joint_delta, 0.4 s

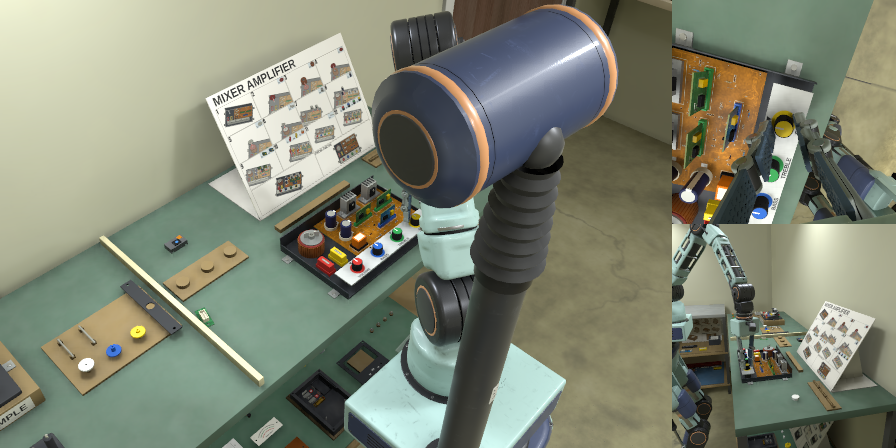R joints 30 37 -20 107 19 40 -2, 362 -343 913, 0 0 -100, -86 -51 0, 26. Torso joints 397. Base. Camera -273 573 1904, 51 -53 -68, -72 -70 1

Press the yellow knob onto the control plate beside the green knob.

R480416466494457590523534 B500500500
